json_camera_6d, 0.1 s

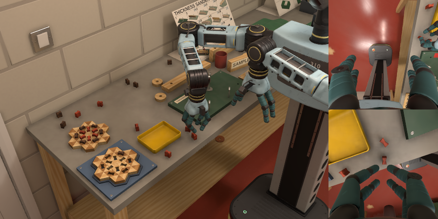R 124 65 1408, 3 79 61, 91 -28 32, 15, tips 19 -16 131, 19 16 131, -19 15 131, -19 -15 130. L 300 -5 1221, 3 79 61, -70 -42 58, 112, tips 19 66 131, 19 -66 131, -19 -66 131, -19 66 131. Base. Camera 1001, -3 -79 -61
{"right": {"position": [0.124, 0.065, 1.408], "rotation": [-0.421, -0.546, 0.724, 0.907, -0.280, 0.316], "gripper": 0.015, "thumb": [0.019, -0.016, 0.131], "index": [0.019, 0.016, 0.131], "middle": [-0.019, 0.015, 0.131], "ring": [-0.019, -0.015, 0.130]}, "left": {"position": [0.300, -0.005, 1.221], "rotation": [-0.715, 0.445, -0.539, -0.698, -0.421, 0.579], "gripper": 0.112, "thumb": [0.019, 0.066, 0.131], "index": [0.019, -0.066, 0.131], "middle": [-0.019, -0.066, 0.131], "ring": [-0.019, 0.066, 0.131]}, "base": [0.000, 0.000, 0.000]}

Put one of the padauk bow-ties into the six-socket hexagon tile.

{"right": {"position": [0.122, 0.067, 1.407], "rotation": [-0.420, -0.547, 0.724, 0.907, -0.281, 0.314], "gripper": 0.016, "thumb": [0.019, -0.016, 0.131], "index": [0.019, 0.016, 0.131], "middle": [-0.019, 0.015, 0.131], "ring": [-0.019, -0.016, 0.130]}, "left": {"position": [0.298, -0.003, 1.220], "rotation": [-0.715, 0.447, -0.537, -0.698, -0.421, 0.579], "gripper": 0.112, "thumb": [0.019, 0.066, 0.131], "index": [0.019, -0.066, 0.131], "middle": [-0.019, -0.066, 0.131], "ring": [-0.019, 0.066, 0.131]}, "base": [-0.006, 0.000, 0.000]}
